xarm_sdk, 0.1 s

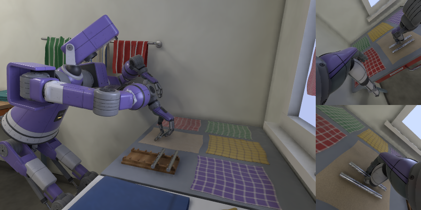R 571 117 805, 0 0 -100, 100 -1 0, 7, tips 15 35 124, 20 58 125, 4 57 125, -13 56 121. L 416 328 953, 0 0 -100, -100 0 0, 96, tips 15 12 123, 21 -106 124, 4 -106 125, -13 -107 122. Base. Camera 778 -838 1157, -25 94 -21, 96 27 6
right.set_servo_cartesian([571.2, 116.9, 805.1, -179.9, -0.1, 89.5])
right.set_gripper_position(62)
right.move_thumb(15.1, 35.3, 123.9)
right.move_index(19.7, 57.6, 125.5)
right.move_middle(4.1, 57.0, 124.7)
right.move_ring(-12.6, 56.0, 121.4)
left.set_servo_cartesian([415.5, 328.2, 953.3, 180.0, 0.0, -90.0])
left.set_gripper_position(850)
left.move_thumb(15.0, 12.0, 123.1)
left.move_index(21.1, -105.7, 124.2)
left.move_middle(4.0, -106.2, 125.3)
left.move_ring(-12.6, -106.9, 121.5)
base.move(0.0, 0.0, 0.0)

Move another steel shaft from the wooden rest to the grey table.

right.set_servo_cartesian([571.2, 116.9, 799.1, -179.9, -0.1, 89.6])
right.set_gripper_position(0)
right.move_thumb(14.7, 56.5, 115.9)
right.move_index(19.6, 42.7, 119.6)
right.move_middle(4.3, 52.3, 122.1)
right.move_ring(-12.3, 52.4, 120.3)
left.set_servo_cartesian([415.4, 328.2, 953.4, 180.0, 0.0, -90.0])
base.move(-0.1, 0.1, 0.0)
